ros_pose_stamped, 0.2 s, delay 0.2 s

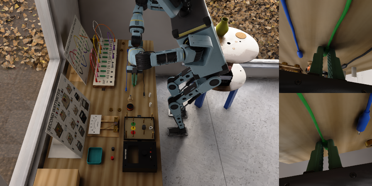R 434 -186 16, 0 -62 -79, 100 -1 1, 10. L 438 225 16, 1 63 -78, -100 1 0, 10. Base. Camera 458 1596 1420, -3 -67 -74, -100 0 4
right_pose: {position: {x: 0.4341, y: -0.1858, z: 0.0157}, orientation: {x: 0.673, y: 0.664, z: -0.228, w: 0.233}}
right_gripper: {position: 0.0105}
left_pose: {position: {x: 0.4381, y: 0.2246, z: 0.0156}, orientation: {x: -0.662, y: 0.670, z: 0.235, w: 0.239}}
left_gripper: {position: 0.0104}
base: {forward: 0.0000, left: 0.0000, turn_left: 0.000}

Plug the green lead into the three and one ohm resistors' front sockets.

right_pose: {position: {x: 0.4363, y: -0.1863, z: 0.0463}, orientation: {x: 0.677, y: 0.664, z: -0.222, w: 0.230}}
right_gripper: {position: 0.0000}
left_pose: {position: {x: 0.4384, y: 0.2229, z: 0.0453}, orientation: {x: -0.667, y: 0.667, z: 0.230, w: 0.237}}
left_gripper: {position: 0.0000}
base: {forward: 0.0001, left: 0.0000, turn_left: 0.000}
